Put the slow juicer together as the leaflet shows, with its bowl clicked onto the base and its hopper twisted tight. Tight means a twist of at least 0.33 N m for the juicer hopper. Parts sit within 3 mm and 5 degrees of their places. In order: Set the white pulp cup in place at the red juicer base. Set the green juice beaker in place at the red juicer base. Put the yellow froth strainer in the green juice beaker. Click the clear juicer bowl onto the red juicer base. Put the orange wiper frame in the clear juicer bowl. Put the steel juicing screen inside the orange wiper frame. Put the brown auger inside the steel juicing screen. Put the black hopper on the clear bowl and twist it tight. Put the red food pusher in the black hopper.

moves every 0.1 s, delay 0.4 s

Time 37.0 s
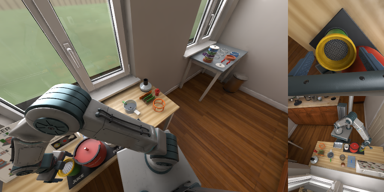C548 R393665266500600500504500600096e455545284

R521483545
R528487543501502500495
R531491542
R533494541500502499494
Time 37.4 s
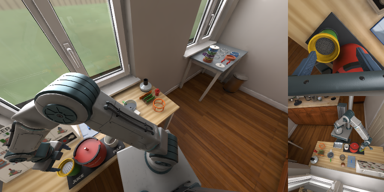C548 R393654277500600500505500600085e461540289

R533497542500502499500
R533499542500502500495
R533502542500502500500
R533505542500502499494
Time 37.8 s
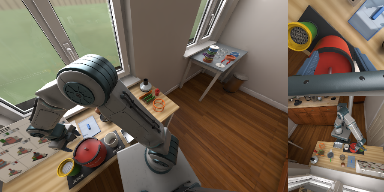C548 R404648295499600500508500600074e472533296

R532508541500502499500
R533510540500502500495
R534513539501502500500
R535514538501502500494
